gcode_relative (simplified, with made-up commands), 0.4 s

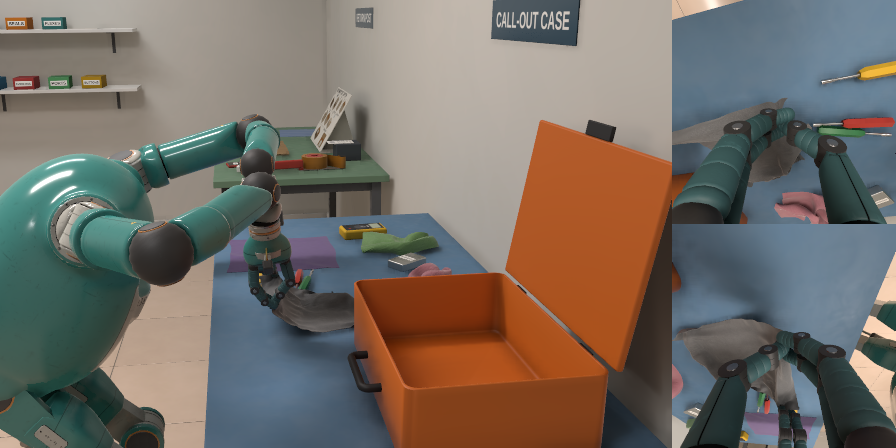R 415 -223 882, 8 20 -98, -100 0 -9, 0, tips 0 -3 145, 12 0 145, -12 4 147. L 418 -50 882, 8 -1 -100, 25 97 1, 0, tips 0 0 145, 12 3 143, -12 -4 148. Base. Camera 347 -1591 1419, 13 95 -27, 99 -14 -1

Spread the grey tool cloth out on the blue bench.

T1 G91 G1 X-25.5 Y-0.1 Z-19.1 A-0.2 B4.3 C0.4 S0.1
T2 G91 G1 X-25.4 Y-0.5 Z-19.3 A0.0 B3.9 C0.1 S0.0
